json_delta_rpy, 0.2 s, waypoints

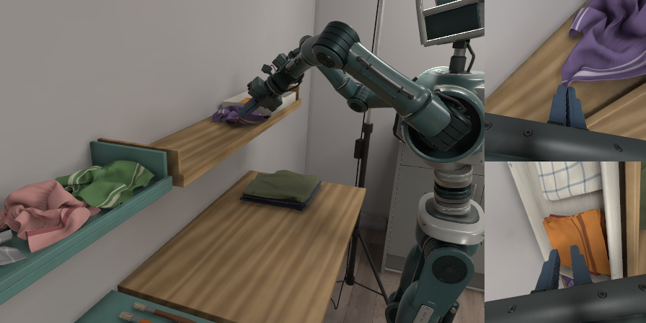R 650 -262 1259, 66 0 -75, -75 0 -66, 18. L 623 65 1222, 74 2 -67, -53 -60 -60, 2. Base. Camera 109 1242 1509, 38 -86 -33, -91 -41 1

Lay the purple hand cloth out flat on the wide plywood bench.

{"right": {"position": {"x": 0.2, "y": 0.1, "z": 0.0}}, "left": {"position": {"x": 0.1, "y": 13.3, "z": 0.5}, "rotation": {"roll": 5.0, "pitch": 1.1, "yaw": -6.5}, "grip": 0.00}, "base": {"forward": -0.2, "left": 0.0, "turn_left": 0.0}}
